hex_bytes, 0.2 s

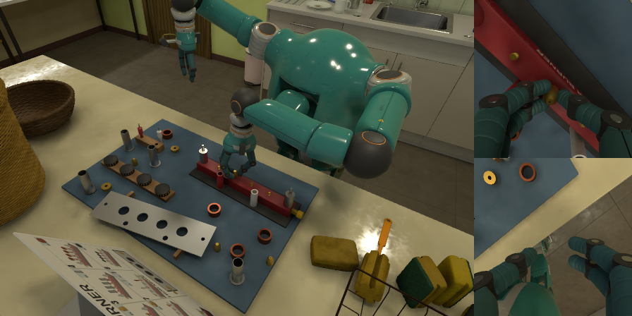R -151 471 941, 0 100 0, -38 0 92, 34, tips 0 -27 146, 12 25 147, -12 25 147. L 12 617 617, -8 100 -1, 99 8 15, 6, tips 0 12 144, 12 -10 146, -12 -12 146. Base. Camera 683, 2 67 74, 100 -2 0

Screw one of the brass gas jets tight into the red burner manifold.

800800800800800800B94800800800800800800800800800801804804800800800ECC8008B584780078282980076682F800800800
